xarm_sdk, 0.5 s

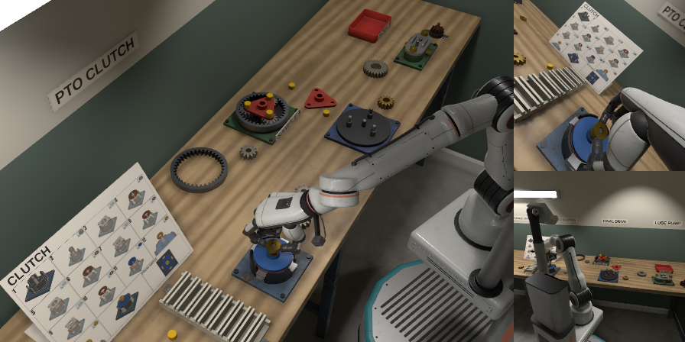R 316 598 83, 3 3 -100, 82 56 4, 19, tips 23 37 154, 25 91 156, 9 64 89, -14 61 79, -32 59 72. Base. Camera -320 1146 1275, 54 -42 -73, -62 -79 0
arm.set_servo_cartesian([316.1, 597.7, 82.6, 177.9, -0.4, 124.4])
arm.set_gripper_position(117)
arm.move_thumb(23.0, 37.2, 153.7)
arm.move_index(24.6, 91.0, 155.8)
arm.move_middle(9.2, 63.5, 88.8)
arm.move_ring(-14.5, 61.0, 79.3)
arm.move_little(-31.7, 59.2, 71.9)
base.move(0.0, 0.0, 0.0)

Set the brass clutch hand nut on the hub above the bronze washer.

arm.set_servo_cartesian([316.6, 598.0, 99.4, 178.0, -0.1, 124.4])
arm.set_gripper_position(211)
arm.move_thumb(23.9, 24.3, 165.1)
arm.move_index(21.5, 104.8, 164.8)
arm.move_middle(9.2, 62.5, 96.9)
arm.move_ring(-14.5, 59.0, 85.3)
arm.move_little(-30.7, 57.2, 76.9)
